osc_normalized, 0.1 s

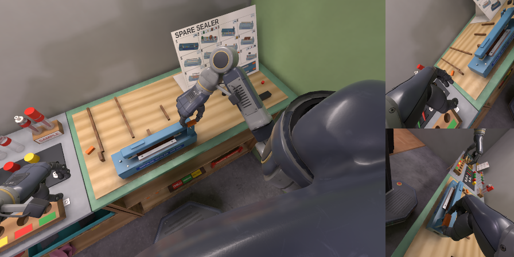R 380 -195 153, 0 -1 -100, 2 100 -1, 19, tips 15 23 124, 15 69 125, 6 45 63, -10 43 56, -22 42 51. L 363 224 186, 0 0 -100, -93 38 0, 38, tips 15 -21 124, 24 -74 125, 6 -73 125, -10 -40 66, -21 -39 59. Base. Head -30 60. Camera 90 -33 682, 43 -25 -87, -50 -87 0

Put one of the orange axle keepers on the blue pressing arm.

[-0.001, 0.004, -0.002, 0.000, -0.004, 0.005, 0.94, 0.000, 0.000, 0.000, 0.000, 0.000, 0.000, 0.000, 0.000, 0.000, 0.000, 0.000, 0.000, 0.000, 0.000, 0.000, 0.000, 0.000, 0.000, 0.000, 0.000, 0.000, 0.22, 0.000, 0.000, 0.000, 0.000, 0.000, 0.000, 0.000, 0.000, 0.000, 0.000, 0.000, 0.000, 0.000, 0.000, 0.000, 0.000, 0.000, 0.000, 0.000, 0.000]
